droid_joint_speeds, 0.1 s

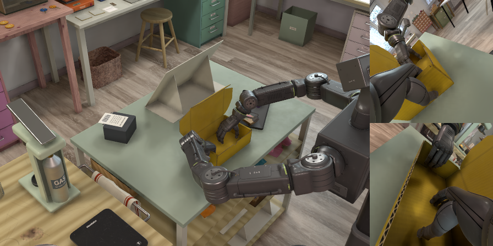R joints 76 28 -93 78 90 -47 -19, 571 -43 817, -3 -6 -100, 40 91 -7, 60, tips 12 3 105, 17 75 105, 4 76 105, -11 76 102, -23 77 90. L joints 70 42 -84 79 115 -56 -69, 546 131 826, 5 -8 -100, 1 100 -8, 3, tips 13 -33 103, 18 -49 106, 4 -50 105, -11 -51 101, -23 -51 92. Torso joints 675. Base. Camera -221 1133 2027, 52 -58 -62, -74 -68 1

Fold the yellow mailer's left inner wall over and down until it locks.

[0.01, -0.02, -0.01, 0.00, -0.02, 0.00, 0.03, 0.24, 0.000, 0.000, 0.000, 0.000, 0.000, 0.000, 0.000, 0.000, 0.000, 0.000, 0.000, 0.000, 0.000, 0.000, 0.000, -0.01, 0.02, 0.01, 0.00, 0.01, -0.01, -0.03, 1.00, 0.000, 0.000, 0.000, 0.000, 0.000, 0.000, 0.000, 0.000, 0.000, 0.000, 0.000, 0.000, 0.000, 0.000, 0.000, 0.000, 0.006, -0.005, 0.01]
